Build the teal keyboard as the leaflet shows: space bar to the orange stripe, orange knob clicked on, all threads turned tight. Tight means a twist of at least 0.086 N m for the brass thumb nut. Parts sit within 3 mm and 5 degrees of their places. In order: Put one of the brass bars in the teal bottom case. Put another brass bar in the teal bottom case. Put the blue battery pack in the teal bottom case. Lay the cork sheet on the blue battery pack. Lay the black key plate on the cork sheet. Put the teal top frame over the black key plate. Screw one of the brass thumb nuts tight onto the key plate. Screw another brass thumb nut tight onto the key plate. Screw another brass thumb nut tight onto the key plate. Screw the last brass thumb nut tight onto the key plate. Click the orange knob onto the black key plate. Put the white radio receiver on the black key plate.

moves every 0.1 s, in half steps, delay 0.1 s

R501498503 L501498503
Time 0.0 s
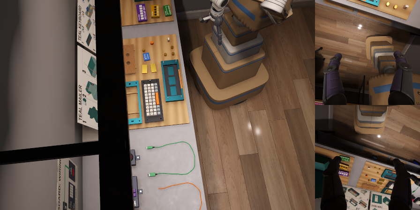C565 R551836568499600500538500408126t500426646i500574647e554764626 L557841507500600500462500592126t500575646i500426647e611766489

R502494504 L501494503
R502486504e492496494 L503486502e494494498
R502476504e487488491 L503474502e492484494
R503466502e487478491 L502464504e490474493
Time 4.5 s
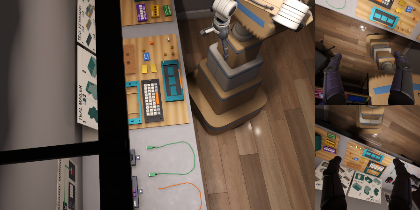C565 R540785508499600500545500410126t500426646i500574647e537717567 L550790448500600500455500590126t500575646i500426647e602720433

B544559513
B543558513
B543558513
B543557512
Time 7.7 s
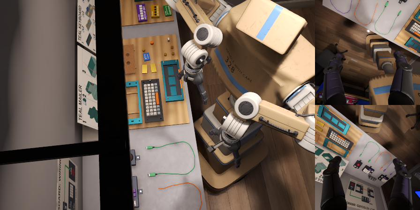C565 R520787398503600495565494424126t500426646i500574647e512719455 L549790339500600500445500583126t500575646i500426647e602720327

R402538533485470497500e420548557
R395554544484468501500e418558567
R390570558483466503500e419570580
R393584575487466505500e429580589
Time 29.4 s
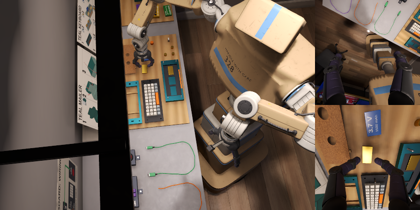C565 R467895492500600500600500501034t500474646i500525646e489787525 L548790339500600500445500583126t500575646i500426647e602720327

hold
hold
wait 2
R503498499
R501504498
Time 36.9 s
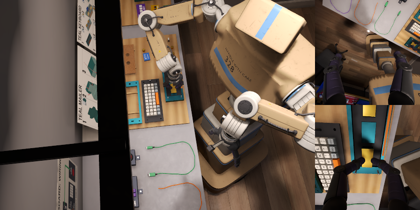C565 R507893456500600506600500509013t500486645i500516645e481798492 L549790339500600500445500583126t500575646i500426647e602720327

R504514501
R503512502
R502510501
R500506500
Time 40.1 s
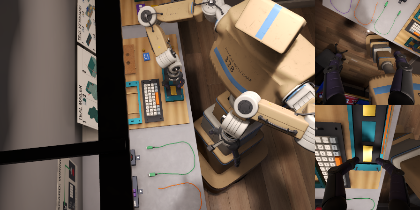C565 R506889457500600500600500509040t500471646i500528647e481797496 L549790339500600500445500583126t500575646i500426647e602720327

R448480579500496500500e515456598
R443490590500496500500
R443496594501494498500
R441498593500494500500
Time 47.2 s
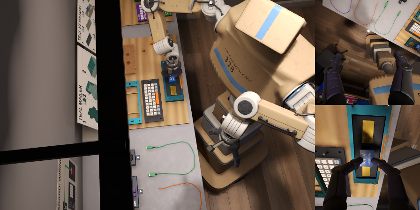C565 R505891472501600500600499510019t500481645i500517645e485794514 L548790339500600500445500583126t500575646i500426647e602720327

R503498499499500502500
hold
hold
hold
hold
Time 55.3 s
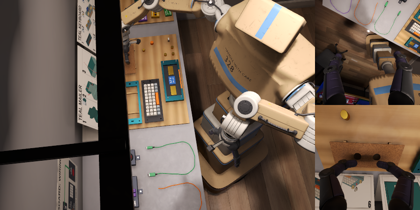C565 R442896509500600500510499400043t500468631i500528630e486792516 L549790339500600500445500583126t500575646i500426647e602720327

Rt500504497i500495498
Rt500501498i500504501
Ri500504501
R506494499
hold
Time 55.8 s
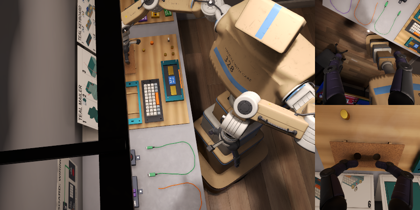C565 R442896509500600500510500400039t500471629i500526630e486792516 L548790339500600500445500583126t500575646i500426647e602720327

hold
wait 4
R503498499
R503504499
R504506501
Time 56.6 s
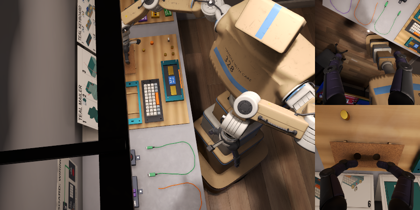C565 R442896509500600500510500400041t500471630i500528630e486792516 L548790339500600500445500583126t500575646i500426647e602720327

R503506502
R503506502
R503506499
R503506499
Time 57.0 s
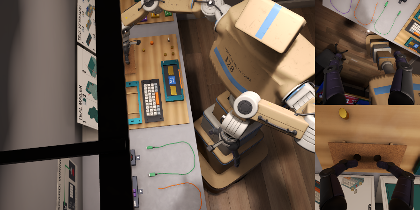C565 R442898509500600500510500400041t500471630i500528630e486794515 L548790339500600500445500583126t500575646i500426647e602720327

R503506499
R504506501
R504508501
R503506499
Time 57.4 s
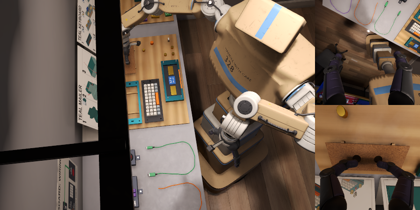C565 R442900509500600500510500400041t500471630i500528630e485795513 L548790339500600500445500583126t500575646i500426647e602720327

R504506498
R506506499
R504506501
R503504499
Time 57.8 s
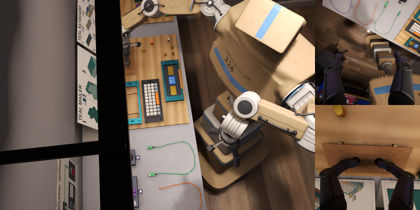C565 R442903509500600500510500400041t500471630i500528630e486797511 L548790339500600500445500583126t500575646i500426647e602720327

hold
hold
hold
Rt500506500i500495500
hold
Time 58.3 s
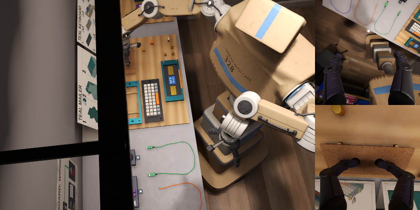C565 R442904509500600500510500400041t500471630i500528630e486798510 L548790339500600500445500583126t500575646i500426647e602720327

hold
Rt500503500i500495500
Ri500495500
Rt500497500
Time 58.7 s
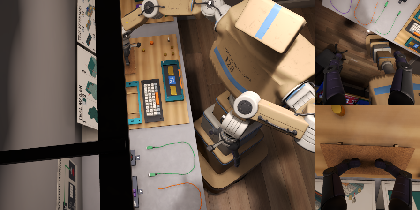C565 R442904509500600500510500400029t500477630i500523630e486798510 L548790339500600500445500583126t500575646i500426647e602720327

Rt500498500i500499500
Rt500500499i500497499
Rt500505499i500494498
Rt500505499
Ri500494498
hold
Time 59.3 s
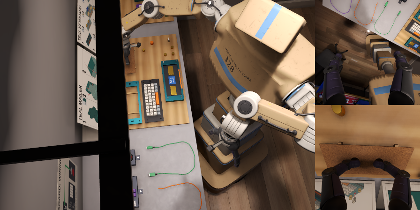C565 R442904509500600500510500400028t500476630i500520631e486798510 L548790339500600500445500583126t500575646i500426647e602720327

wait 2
R506484499
R506470499
R503452499
R508440498
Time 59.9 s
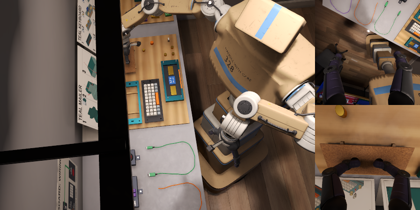C565 R442900509500600500510500400028t500476630i500520631e486796513 L548790339500600500445500583126t500575646i500426647e602720327

R529440486
R554448471
R574468459
R584486451
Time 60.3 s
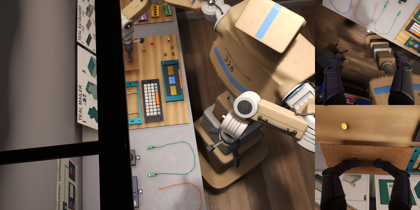C565 R449889505499600500510500400028t500476630i500520631e488787524 L548790339500600500445500583126t500575646i500426647e602720327

R588496449
R592498447e504498508
R591498448e498498499
R588498449
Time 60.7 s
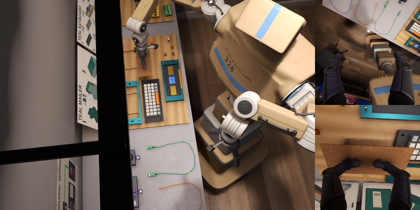C565 R470888492499600500509500400028t500476630i500520631e492785530 L548790339500600500445500583126t500575646i500426647e602720327

R591498448
R591498448
R588498449
R591500448501500498500
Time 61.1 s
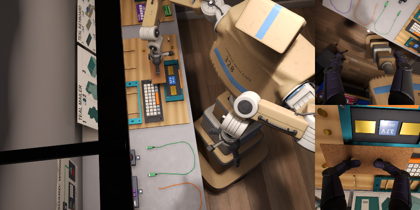C565 R487888482499600500509500400027t500476630i500520631e491787528 L549790339500600500445500583126t500575646i500426647e602720327

R587506451
R575516457
R547526474
R522532489
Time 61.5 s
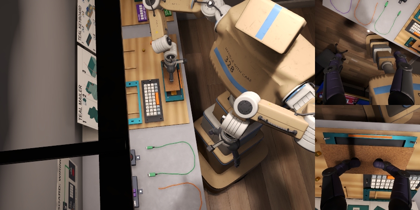C565 R504891472500600500509500400027t500476630i500520631e487794518 L548790339500600500445500583126t500575646i500426647e602720327

R507522497
R503506499
hold
hold
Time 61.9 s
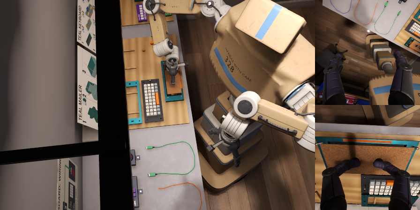C565 R505895472500600500509500400027t500476630i500520631e487798515 L548790339500600500445500583126t500575646i500426647e602720327

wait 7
R503500499
R501506498
R501508498
R501508498
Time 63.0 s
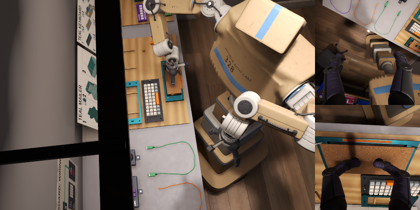C565 R505896472500600500509500400028t500476630i500520631e487798515 L549790339500600500445500583126t500575646i500426647e602720327

R503508499
R503508499
R500508500
R502508501
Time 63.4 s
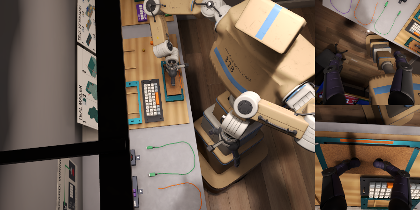C565 R505898471500600500509500400028t500476630i500520631e488800515 L548790339500600500445500583126t500575646i500426647e602720327

R503508499
R503508499
R503508499
R503508499
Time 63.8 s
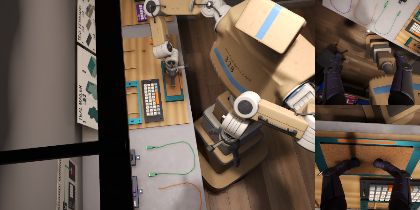C565 R505901471500600500509500400028t500476630i500520631e488801514 L548790339500600500445500583126t500575646i500426647e602720327

R503506499
R503496499
hold
hold
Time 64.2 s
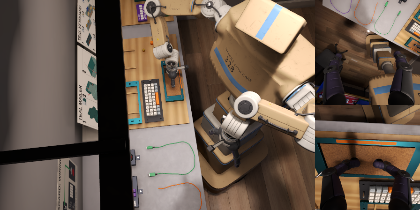C565 R505902471500600500509500400028t500476630i500520630e488802514 L549790339500600500445500583126t500575646i500426647e602720327

R502498501
hold
hold
R502484501t500505497
R503470502
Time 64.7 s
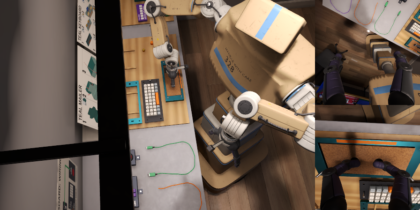C565 R505902471500600500509500400028t500476630i500520630e488802514 L549790339500600500445500583126t500575646i500426647e602720327

R503466502
R502472501
R502482501
hold
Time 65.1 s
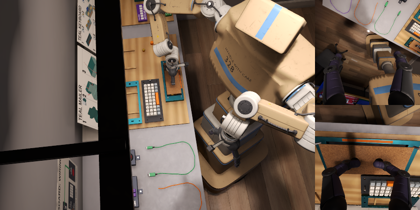C565 R505896472500600500509500400028t500476630i500521631e488799516 L549790339500600500445500583126t500575646i500426647e602720327

hold
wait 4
R503500499
R502504497
R502506497
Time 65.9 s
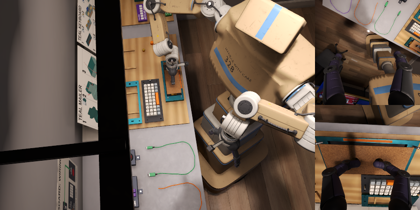C565 R505895472500600500509500400028t500476630i500521631e488798516 L548790339500600500445500583126t500575646i500426647e602720327

R503508499
R503508499
R503508499
R503508499
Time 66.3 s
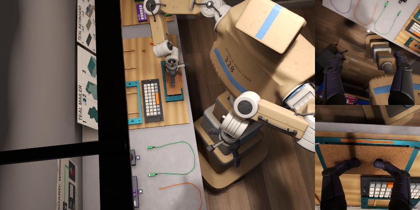C565 R505898472500600500509500400028t500476630i500521631e488800515 L548790339500600500445500583126t500575646i500426647e602720327

R503508499
R503508499
R501508498
R501508498
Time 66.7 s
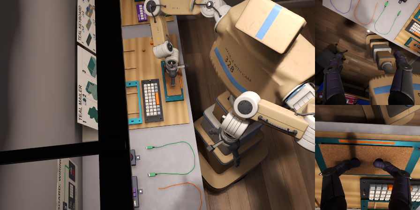C565 R505900472500600500509500400028t500476630i500521631e488801515 L548790339500600500445500583126t500575646i500426647e602720327

R503508499
R503506502
R503496499
R502496501
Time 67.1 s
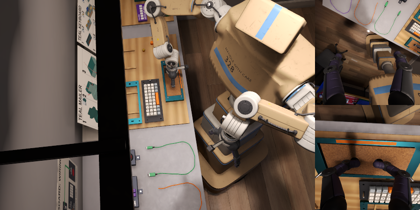C565 R505902471500600500509500400028t500476630i500520630e489802515 L549790339500600500445500583126t500575646i500426647e602720327

hold
hold
R503498499
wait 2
R502488501
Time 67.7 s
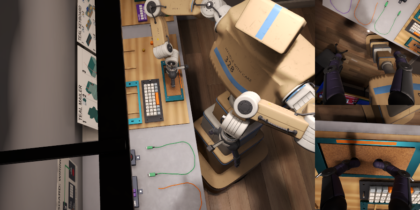C565 R505902471500600500509500400028t500476630i500520630e489802515 L549790339500600500445500583126t500575646i500426647e602720327

R502476501
R503468502
R503468502
R502478501
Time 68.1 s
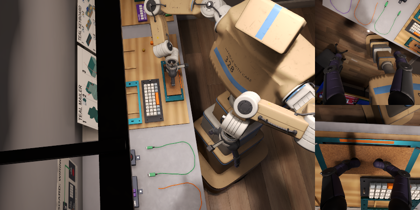C565 R505898472500600500509500400028t500476630i500521631e488800516 L548790339500600500445500583126t500575646i500426647e602720327

hold
hold
hold
hold
hold
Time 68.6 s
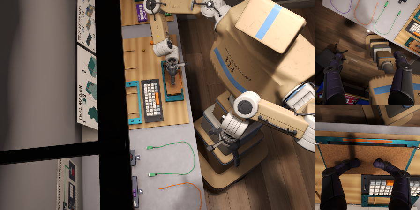C565 R505895472500600500509500400028t500476630i500521631e488799516 L548790339500600500445500583126t500575646i500426647e602720327

R502500501
R501504498
R501508498
R503508499
R503508499
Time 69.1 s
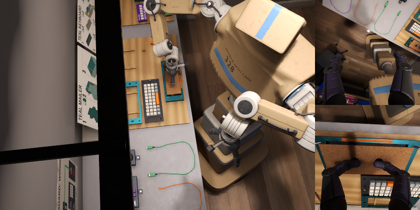C565 R505897472500600500509500400028t500476630i500521631e488799516 L548790339500600500445500583126t500575646i500426647e602720327

R503508499
R503508499
R503508499
R503508499
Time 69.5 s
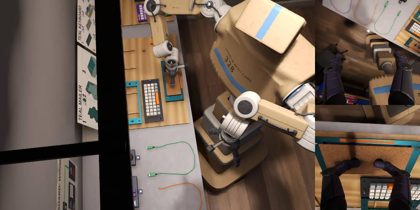C565 R505899472500600500509500400028t500476630i500521631e488801515 L548790339500600500445500583126t500575646i500426647e602720327

R503508499
R503508499
R503508499
R502504501
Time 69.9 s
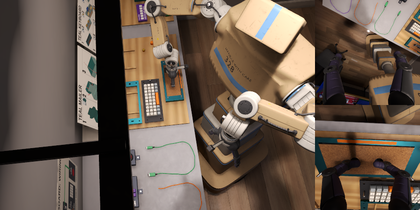C565 R505902472500600500509500400028t500476630i500521631e489802515 L548790339500600500445500583126t500575646i500426647e602720327

R502500501
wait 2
Rt500502499i500497499
Rt500499500i500499500
Rt500498500i500502500
Rt500495500i500505500
Ri500506500
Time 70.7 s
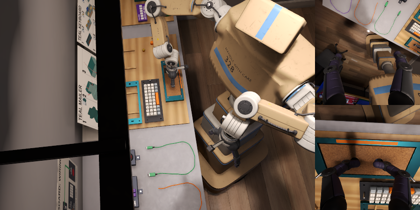C565 R505902472500600500509500400028t500475630i500520630e489802515 L549790339500600500445500583126t500575646i500426647e602720327

Rt500497500i500505500
Ri500504500
hold
hold
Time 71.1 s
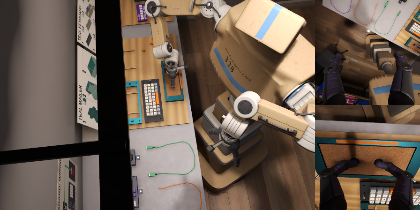C565 R505903472500600500509500400039t500471630i500527630e489802515 L548790339500600500445500583126t500575646i500426647e602720327

hold
Ri500501501
hold
R503492499
R503484499t500501500i500500501
R503470499i500499500
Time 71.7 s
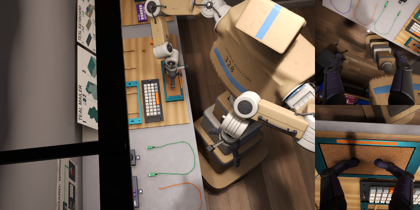C565 R505902472500600500509500400040t500471630i500528631e489802515 L548790339500600500445500583126t500575646i500426647e602720327

R503454499500502500500
R502450501
R500454500
R501466498
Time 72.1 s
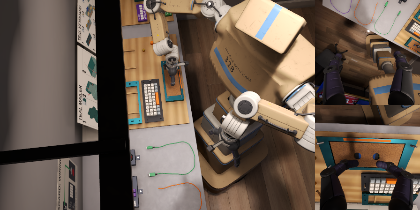C565 R505893472500600500508500400038t500472630i500527631e488798516 L549790339500600500445500583126t500575646i500426647e602720327

R503482499
hold
hold
hold
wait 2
